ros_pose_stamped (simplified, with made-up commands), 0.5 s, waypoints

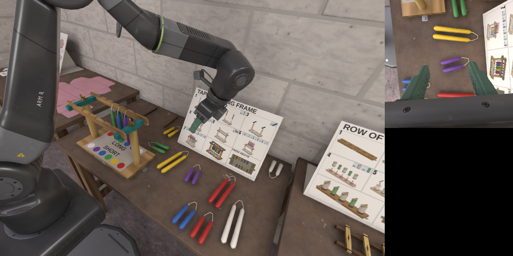R 490 -260 288, 0 39 -92, 100 -1 0, 59. Base. Camera 50 -486 649, 69 39 -61, 54 -84 8
pose: {position: {x: 0.4903, y: -0.2595, z: 0.2875}, orientation: {x: -0.695, y: -0.691, z: -0.139, w: 0.141}}
gripper: {position: 0.0586}
base: {forward: 0.0000, left: 0.0000, turn_left: 0.000}

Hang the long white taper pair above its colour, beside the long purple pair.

pose: {position: {x: 0.4902, y: -0.2593, z: 0.2876}, orientation: {x: -0.696, y: -0.691, z: -0.136, w: 0.136}}
base: {forward: 0.0124, left: -0.1089, turn_left: -0.002}
